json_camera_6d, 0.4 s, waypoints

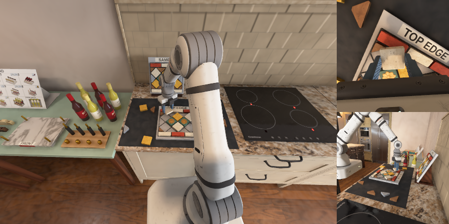R -5 -19 855, 0 66 75, 84 -41 36, 49. Base. Camera 1603, 0 -66 -75
{"arm": {"position": [-0.005, -0.019, 0.855], "rotation": [-0.545, -0.633, 0.550, 0.839, -0.408, 0.361], "gripper": 0.049}, "base": [0.000, 0.000, 0.000]}

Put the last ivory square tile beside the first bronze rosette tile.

{"arm": {"position": [-0.018, 0.005, 0.840], "rotation": [-0.683, -0.549, 0.482, 0.731, -0.511, 0.453], "gripper": 0.039}, "base": [0.000, 0.000, 0.000]}
